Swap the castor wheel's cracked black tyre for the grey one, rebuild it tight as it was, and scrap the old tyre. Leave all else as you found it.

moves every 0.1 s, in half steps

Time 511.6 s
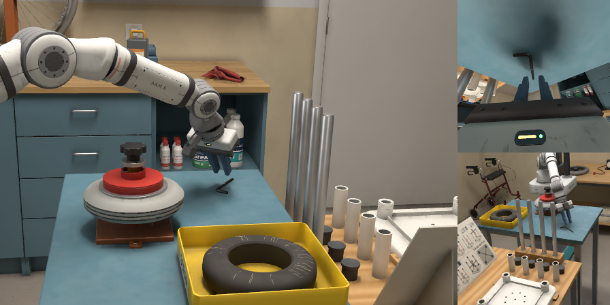C518 R501625601523586545411500545025e421547518

R454398473490504505500
R443402466484506507500
R429412463477510514500
R419422460469514518500
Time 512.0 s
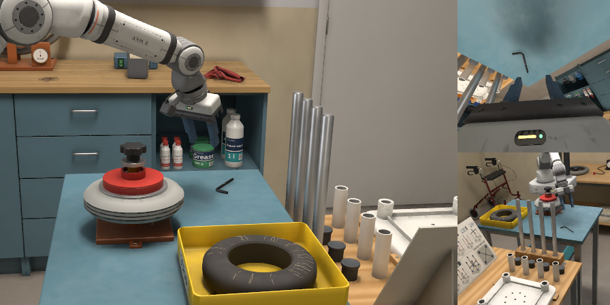C518 R489605594519593533413500550050e412528514

R415428458465518521500
R415432456465518521500
R419436458468516522500
R427442463472514522500
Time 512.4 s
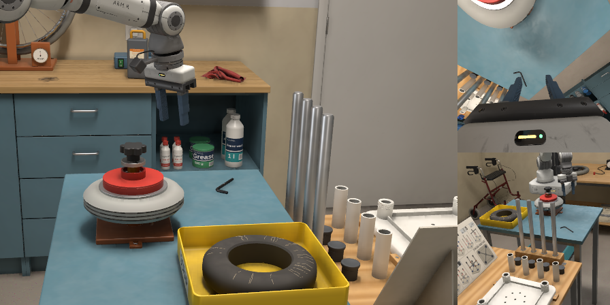C518 R472592585507599509420500560050e404519514

R444456472479510518500
R460470479485508511500
R479486490
R494496496496502502500
